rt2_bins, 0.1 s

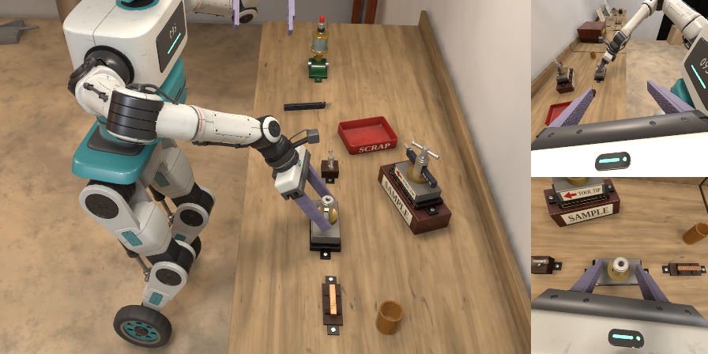R 576 -277 63, 58 0 -81, 0 -100 0, 75. L 353 109 304, 17 -87 -46, -96 -25 14, 128. Base. Camera 589 -1143 979, -13 71 -69, 98 19 1

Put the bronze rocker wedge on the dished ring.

0 125 128 134 128 128 128 105 128 129 123 128 128 128 0 128 128 128
